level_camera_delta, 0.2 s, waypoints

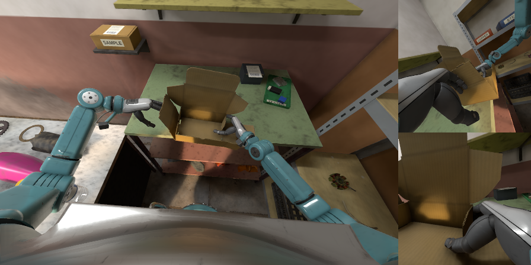R 96 520 377, -78 54 33, 21 -27 94, 57, tips 30 12 124, 21 85 125, 4 84 125. L -163 432 340, 50 87 -4, -82 45 -36, 58, tips 15 -10 124, 21 -84 126, 3 -82 125. Base. Head 4 57. Camera 1339, 0 84 54, 100 0 0

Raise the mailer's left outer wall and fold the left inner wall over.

R495510499500499497504t485496501i501498500m500500500 L521502504509515509503t500500500i501496500m501499500 B500500500
